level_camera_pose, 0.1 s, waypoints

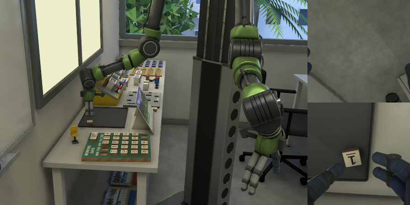R -327 650 1632, 1 100 -1, 13 -1 -99, 38, tips 0 -28 145, 12 27 147, -12 27 147. L 318 486 776, 0 100 0, 74 0 67, 126, tips 0 75 145, 12 -74 147, -12 -74 147. Base. Camera 720, 1 33 94, 100 -3 0
R418662658501600499513499401038t500500500i500500500m500500500 L580621444500600500574500567126t500500500i500500500m500500500 B500500500

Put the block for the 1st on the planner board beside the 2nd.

R417664661500600500522500402037m500499500 L580622444500600500574500567126
